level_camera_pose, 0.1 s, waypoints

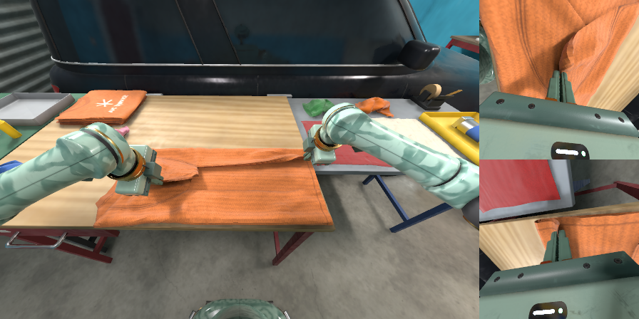R 236 411 373, 0 93 37, -1 37 -93, 2. L -234 384 257, 0 94 35, 1 -35 94, 2. Base. Head 0 49. Camera 1250, 0 75 66, 100 0 0
R559603343500593537499537407002 L441596314500594535501465594002 B500500500 E500500

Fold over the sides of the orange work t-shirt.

R559605342501590543499543410000 L441603311500592540501460592000 E500499
